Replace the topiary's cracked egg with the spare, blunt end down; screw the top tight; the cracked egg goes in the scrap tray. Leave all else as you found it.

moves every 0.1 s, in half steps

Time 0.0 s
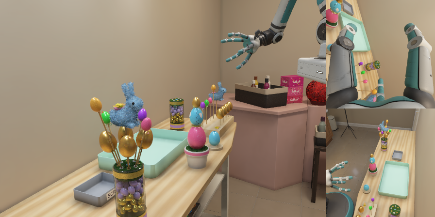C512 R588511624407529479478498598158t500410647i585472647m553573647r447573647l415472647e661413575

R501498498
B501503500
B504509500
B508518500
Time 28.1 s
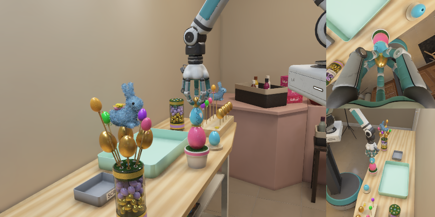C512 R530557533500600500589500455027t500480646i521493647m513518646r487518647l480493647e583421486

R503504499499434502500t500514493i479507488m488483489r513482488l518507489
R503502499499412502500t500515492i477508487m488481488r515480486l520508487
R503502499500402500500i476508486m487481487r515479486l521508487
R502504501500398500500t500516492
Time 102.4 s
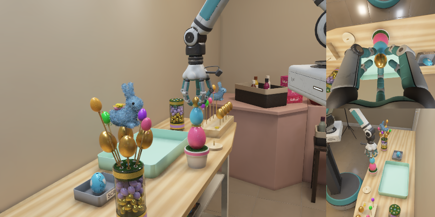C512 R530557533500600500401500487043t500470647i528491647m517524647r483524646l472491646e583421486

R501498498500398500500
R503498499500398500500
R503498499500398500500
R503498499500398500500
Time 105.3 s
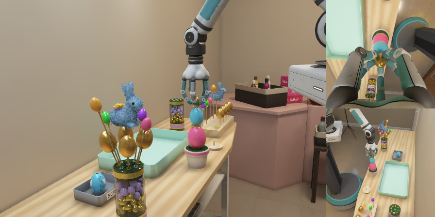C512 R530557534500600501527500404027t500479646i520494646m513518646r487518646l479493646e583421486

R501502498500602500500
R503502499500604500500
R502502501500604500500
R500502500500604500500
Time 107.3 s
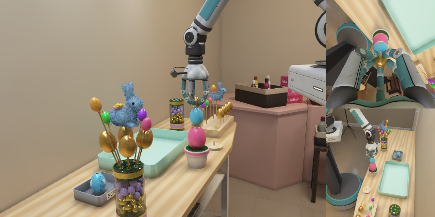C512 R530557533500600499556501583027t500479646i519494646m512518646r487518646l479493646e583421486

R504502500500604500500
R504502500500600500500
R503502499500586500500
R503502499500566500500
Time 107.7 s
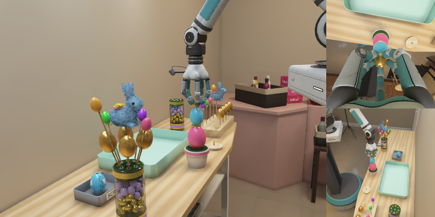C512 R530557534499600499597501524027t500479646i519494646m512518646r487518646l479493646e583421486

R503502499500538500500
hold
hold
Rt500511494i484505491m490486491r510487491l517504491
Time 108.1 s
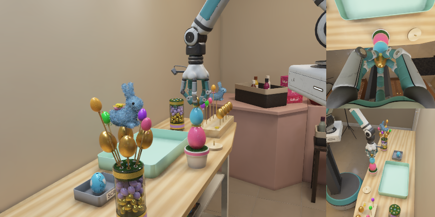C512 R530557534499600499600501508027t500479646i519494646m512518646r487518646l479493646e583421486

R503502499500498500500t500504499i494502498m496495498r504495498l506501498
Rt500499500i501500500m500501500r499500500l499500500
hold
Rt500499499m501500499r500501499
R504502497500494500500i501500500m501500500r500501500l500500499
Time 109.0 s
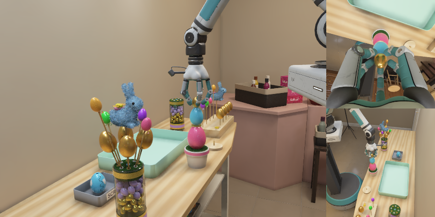C512 R530557533500600499586501551040t500472646i526491646m516523646r483523646l473491646e582421486

R503498499502398501500t500499501
R503498499500398500500i500500501r500500501
R502498501500398500500
R502498501500398500500
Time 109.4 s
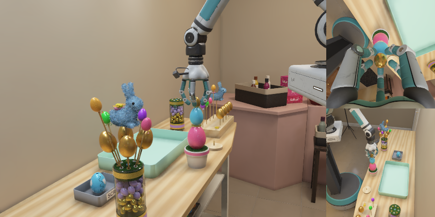C512 R530557533500600500535500594043t500471647i529491647m517524646r482524646l472491646e582421486

R503498499500398500500
R503498499500398500500
R503498499500398500500
R501500498500398500500
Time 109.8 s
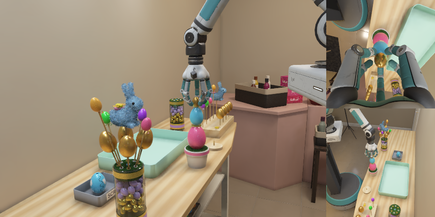C512 R530557534500600500450500587043t500471647i528491647m517524646r482524647l472491646e582421486

R501500498500398500500
R503498499500398500500
R503498499500400500500
R503498499500400500500
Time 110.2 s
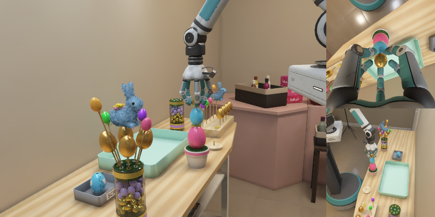C512 R530557534500600500404500527043t500471647i528491647m517524646r482524647l472491646e582421486

R503498499500398500500
R503498499500398500500
R503498499500398500500
R501498498500398500500
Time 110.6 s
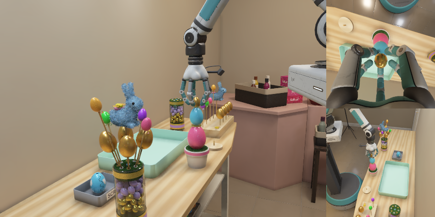C512 R530557534501600500408500460043t500471647i528491647m517524646r482524647l472491646e582421486

R501498498500398500500
R503498499500398500500
R503498499500398500500
R503498499500398500500
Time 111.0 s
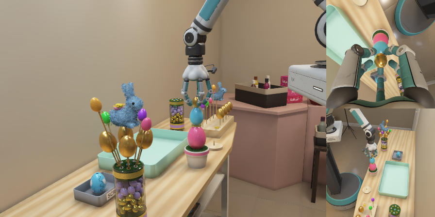C512 R530557533501600500473500404043t500471647i528491647m517524646r482524647l472491646e582421486

R503498499499398502500
R502498501499400502500
R502498501502416501500
R503500499502434501500
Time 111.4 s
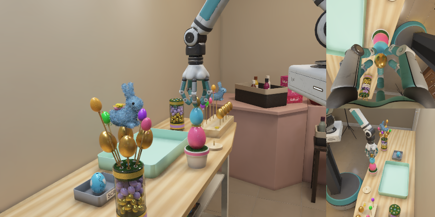C512 R530557534500600500543500410043t500471647i528491647m517524646r482524647l472491646e583421486

R504500497500462500500
R503498499500486500500
hold
hold
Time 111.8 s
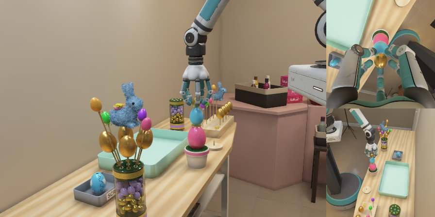C512 R530557534500600500559500419043t500471647i528491647m517524646r482524647l472491646e582421486

R503498499500500500500
hold
Rt500502500i498501500m500499501r502498500l501500501
R503494499500502500500t500506500i495502500m498497501r503496500l504501501
R503492499i495502500m498496500r503495500
Rt500506500i494502500m497495500r503495500l505502500
Rt500506500i494502500m497495500r504495500l506502500
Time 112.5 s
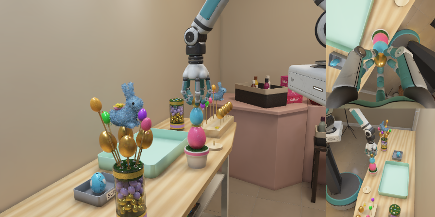C512 R530556533500600500558500419033t500476647i523493647m515521647r485519647l476492647e583421486

R500498500t500501500i494502500m497496500r504495500l506502500
Ri498500499m496495499r501499499l501500499
Rt500506497i493502496m496495497r504493496l507502496
Rt500513494i485505491m491488492r509487491l515505491
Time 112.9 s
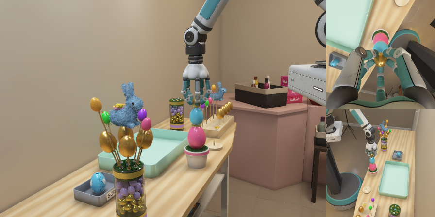C512 R530556533500600500558500419029t500478647i521493647m513518647r487518647l478493647e583421486

R503502499t500518491i478507487m487482487r514481487l523508487
R503504499500506500500t500518490i477507486m486481486r515480485l523507486
R503504499500536500500t500517491r514480486l522507487
R503504499500568500500i478507487l522506487
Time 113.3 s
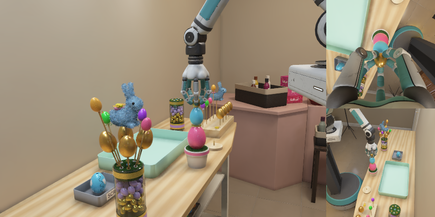C512 R530557534500600500549500413027t500479646i520494646m513518646r487518647l479494646e583421486

R503504499500590500500
R503504499500600500500
R501504498500604500500
R501504498500604500500
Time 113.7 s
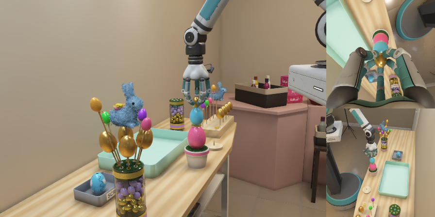C512 R530557533500600501469501405027t500479647i520494646m513518646r487518647l479494646e583421486

R503504499500604500500
R502504501500604500500
R500502500500604500500
R500502500500606500500
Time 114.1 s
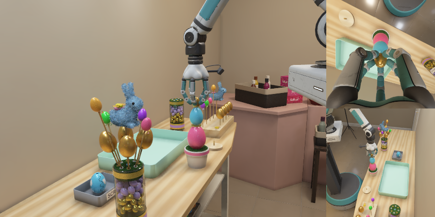C512 R530557533501600500411501455027t500479647i520494646m513518646r487518647l479494646e582421486

R503504499500606500500
R503504499500604500500
R503502499500604500500
R502502501500604500500
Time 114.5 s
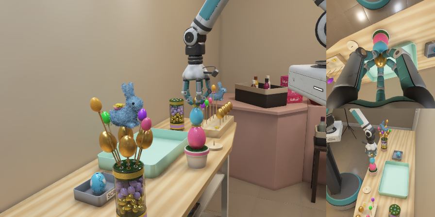C512 R530557533501600500403501522027t500479647i520494646m513518646r487518647l479494646e582421486

R502502501500604500500
R502502501500604500500i478508487l522505488
R503502499500604500500
R503502499500606500500
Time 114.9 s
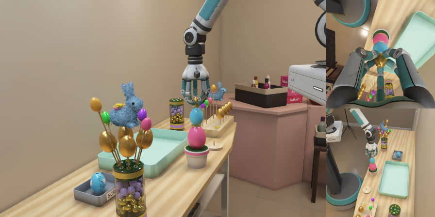C512 R530557533501600499455501590027t500479647i520494646m513518646r487517647l479493646e582421486

R502502501500606500500
R504502502500604500500
R504502500502604501500
R503502499502604501500
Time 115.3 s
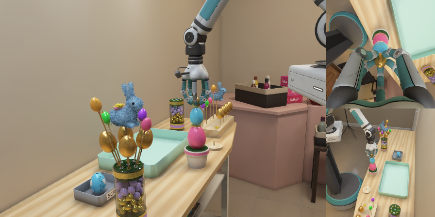C512 R530557533500600500532500595027t500479647i520494646m513518646r487517647l479493646e583421486

R503502499500604500500
R504502500500606500500
R504502500500606500500
R503502499500602500500
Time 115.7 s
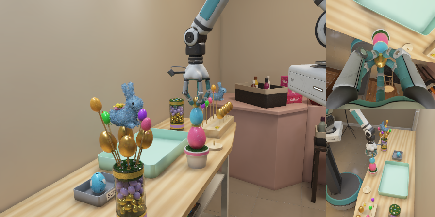C512 R530557533500600500590500543027t500479647i520494646m513518646r487517647l479493646e583421486

R503502499500586500500
R503502499500566500500
R503502499500538500500
hold
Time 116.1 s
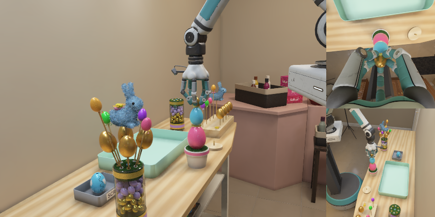C512 R530557534500600500600500505027t500479647i520494646m513518646r487517647l479493646e583421486

hold
Rt500513494i484506491m490485491r511485491l517504491
R503502499500498500500t500504498i494502497m497495497r504495497l506501497
Rt500499500i501500500m500501500r500501500l499500500
hold
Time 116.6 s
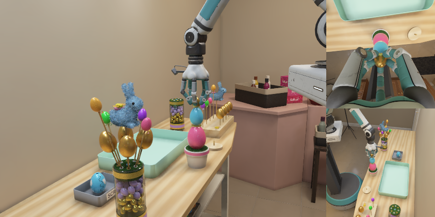C512 R530557534499600500600501505030t500478647i521494647m513519647r486519647l477493647e583421486

Rt500499500m500501500r500501500
R503502499500494500500i501500500l500499500
R503502499500466500500t500497500i503499500m502502500r498502500l498499500
R503502499500432500500t500493499i507497499m505505499r496505499l493498499
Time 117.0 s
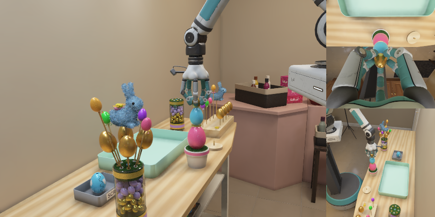C512 R530557534500600500597500524034t500476647i523493647m514521647r485520647l476492647e583421486

R503500499500412500500t500492499i506497500r496505499
R503498499500402500500t500495500m503503500r498503500l496499500
R503498499500398500500t500499501m500501501
R503498499500398500500t500501500
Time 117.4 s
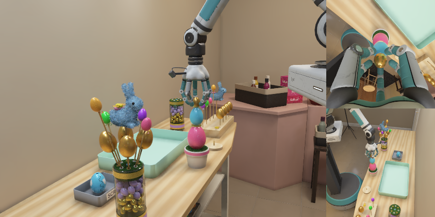C512 R530557534500600500555500583044t500470647i528491646m518524647r482524647l471491646e582421486

R503498499500398500500t500501500r501500500l501500500
R503498499500396500500
R503498499500396500500
R503498499500398500500
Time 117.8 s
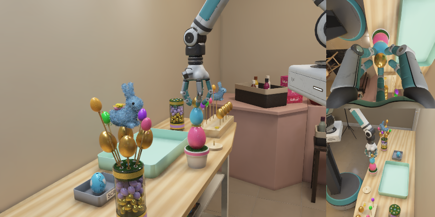C512 R530557534500600500480500598043t500470647i528491646m517524647r483524647l472491646e582421486

R503498499500398500500
R501500498500398500500
R501500498500398500500
R502498501500396500500
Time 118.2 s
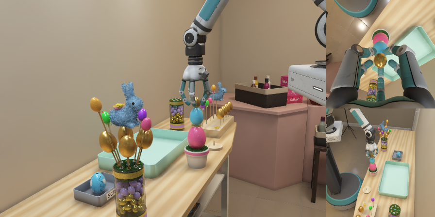C512 R530557533501600500416500555043t500470647i528491646m517524647r483524647l472491646e582421486

R503498499500396500500
R503498499500398500500
R503498499500398500500
R502498501500398500500
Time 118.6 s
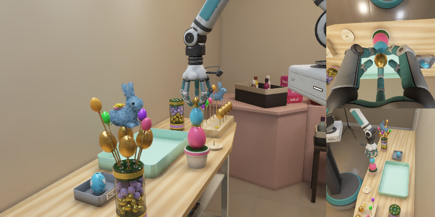C512 R530557534500600500402500479043t500470647i528491646m517524647r483524647l472491646e582421486

R503498499500398500500
R503498499500396500500
R503498499500396500500
R503498499500398500500
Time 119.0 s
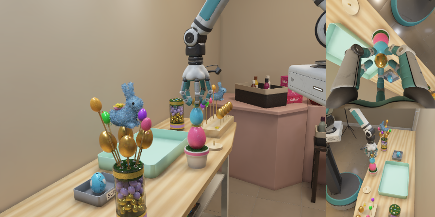C512 R530557534500600500446500416043t500470647i528491646m517524647r483524647l472491646e582421486

R501498498500398500500
R501498498500398500500
R503498499500398500500
R503498499500400500500
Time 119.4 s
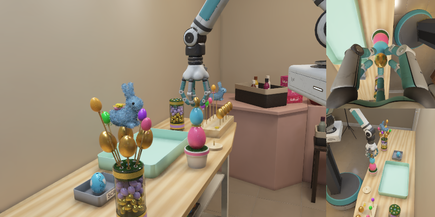C512 R530557533500600500511500401043t500470647i528491646m517524647r483524647l472491646e582421486

R503498499500414500500
R503500499500434500500
R503500499499462502500
R503498499499486502500
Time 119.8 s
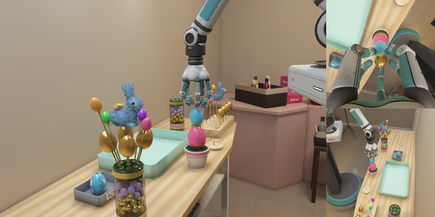C512 R530557533500600500559500419043t500470647i528491646m517524647r483524647l472491646e582421486

R503498499502496501500
R502498501
hold
hold
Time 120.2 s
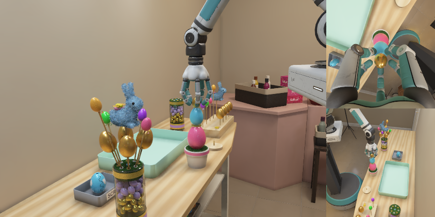C512 R530557534500600501559501419043t500470647i528491646m517524647r483524647l472491646e582421486

R503496499500502500500t500502500i499501500m499498500r501498500l501500500
R503494499t500505500i496502500m497495500r503495500l504501500
R501494498500502500500t500505500
Rt500505500i495501500m497495500r503495500l504501500
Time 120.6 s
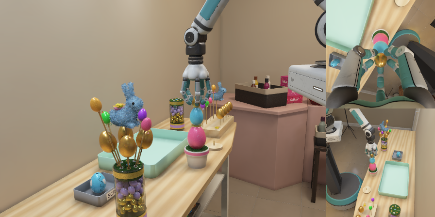C512 R530557534500600501558501419034t500475647i525492647m515520647r485520647l475492646e583421486

Rt500505500i495501500m497495500r503495500l504502500
Rt500505500i495501500m499499500r503496500l504502500
Rt500503500i495502500r501499500l504502500
R503500499t500500499i499500500m500500499l505501500
R503504499t500505497i494502497m495493496r505493496l505501497
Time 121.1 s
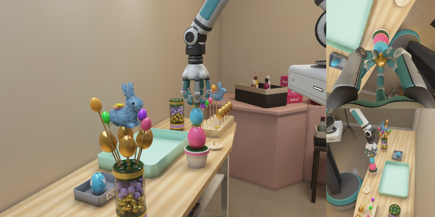C512 R530557534500600501558501419031t500478647i522493647m514520648r486519648l478493647e583421486

R503506499500506500500t500513493i483505490m488483490r512483489l516504491
R503504499500536500500t500521489i474509483m482476483r518476482l525508484
R503504499500570500500t500522488i471510481m481474481r519474480l527508482
R503504499500592500500i472510481m482475481
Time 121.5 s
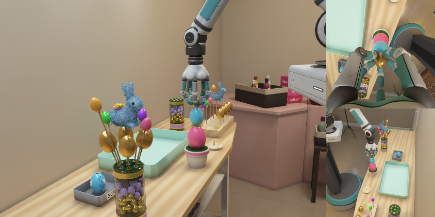C512 R530557534500600501534501406027t500479646i520493646m513518646r487517647l480494646e582421486

R503502499500600500500
R503502499500602500500
R503502499500604500500
R503502499500604500500
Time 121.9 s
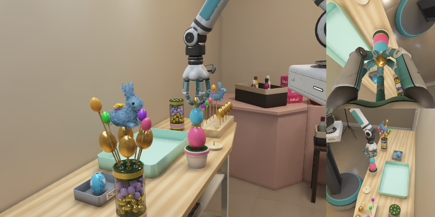C512 R530557534500600501459501409027t500479646i520493646m513518646r487517646l480494646e582421486

R503502499500604500500
R503502499500604500500
R502502501500604500500
R500502500500604500500
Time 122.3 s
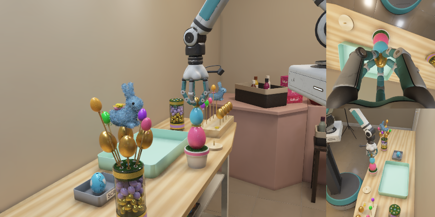C512 R530557534501600500407501464027t500479646i520493646m513518646r487517646l480494646e582421486

R501502498500604500500
R503502499500604500500
R503502499500604500500
R502502501500604500500
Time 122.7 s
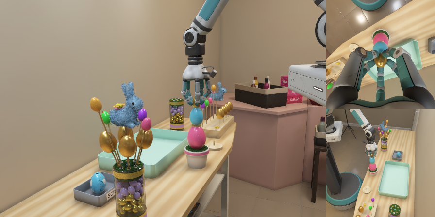C512 R530557533501600500409501541026t500479646i520493646m513518646r487517646l480494646e582421486

R502502501500604500500
R503502499500604500500
R503502499500604500500
R502504501502596501500
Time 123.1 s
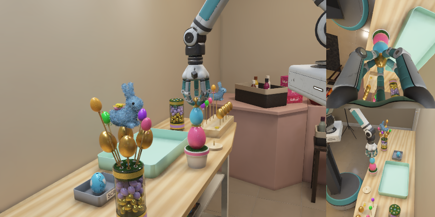C512 R530557533501600499464501593026t500479646i520493646m513518646r487517646l480494646e582421487

R502506501502570501500
R503510499500552500500
R503510499500558500500i473511482m482476482r518475481
R502510501500572500500
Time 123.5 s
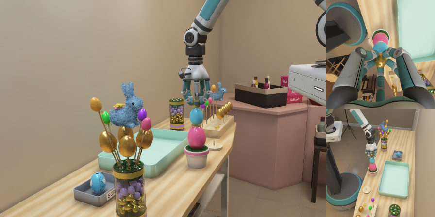C512 R530557533500600500506500600026t500479646i520493646m513518646r487517646l480494646e582421486

R502510501500584500500
R502510501500592500500l527507482
R503510499500594500500
R503510499500594500500
